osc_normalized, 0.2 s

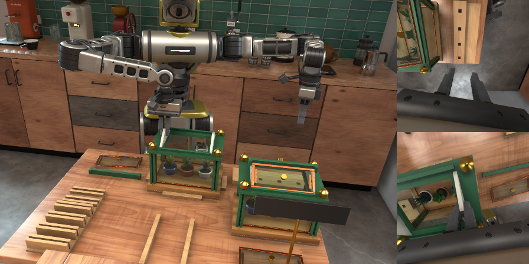R 339 -71 198, 0 1 -100, -27 -96 0, 8. L 420 391 282, 0 0 -100, -89 45 0, 35. Base. Camera 1378 -117 735, -88 14 -46, 14 99 5

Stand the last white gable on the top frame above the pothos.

[0.000, 0.000, 0.000, 0.000, 0.000, 0.000, 0.46, 0.000, 0.000, 0.000, 0.000, 0.000, 0.000, 0.36, 0.000, 0.000, 0.000]
